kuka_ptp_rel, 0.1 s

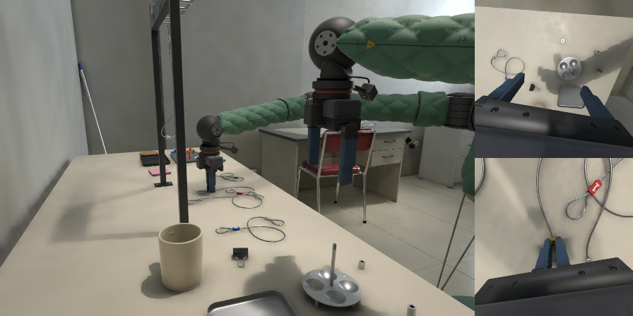R joints 93 32 -100 61 96 -83 12, 1013 -289 12, 0 0 -100, -28 96 0, 9. L joints 103 40 -91 91 99 -97 51, 849 203 211, 0 0 -100, 0 100 0, 110. Torso joints 459. Camera 1112 688 351, -19 -96 -23, -98 19 0

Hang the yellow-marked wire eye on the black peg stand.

R: PTP_REL {A1 1.60, A2 -0.05, A3 -1.42, A4 0.16, A5 1.45, A6 -0.15, A7 -0.03}
R: GRIP(0.1)
L: PTP_REL {A1 0.21, A2 -0.03, A3 0.09, A4 -0.10, A5 0.16, A6 -0.22, A7 -0.03}
SET_torso({t1 -3.7})
